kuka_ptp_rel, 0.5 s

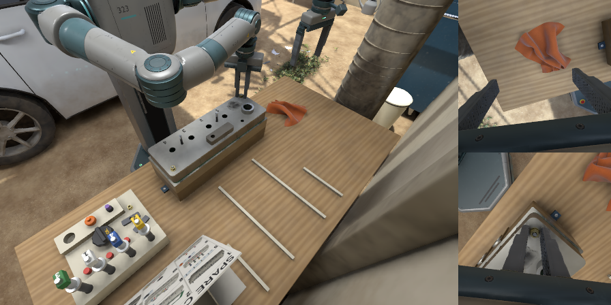R joints 86 -6 -86 97 86 -95 -20, 451 177 950, 0 0 -100, 84 54 0, 21. L joints 100 68 -89 106 96 -99 28, 544 448 1039, 0 0 -100, -18 -98 0, 128. Torso joints 697. Base. Camera 918 -356 1482, -43 43 -79, 70 72 1

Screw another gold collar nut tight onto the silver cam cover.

R: PTP_REL {A1 0.43, A2 0.07, A3 -0.46, A4 -0.18, A5 0.52, A6 0.56, A7 -57.53}
